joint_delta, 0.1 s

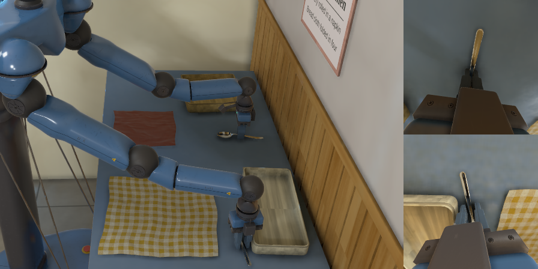R joints 1 57 32 0 -89 69, 719 -230 17, -1 0 -100, -94 -34 0, 20. L joints 14 50 45 0 -95 -5, 685 361 14, 0 0 -100, 16 -99 0, 7. Torso joints 587. Base. Camera 649 -1379 1201, -6 82 -57, 99 11 6

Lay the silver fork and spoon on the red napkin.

R500501492500508500500 L500500498500501500493 B500500500
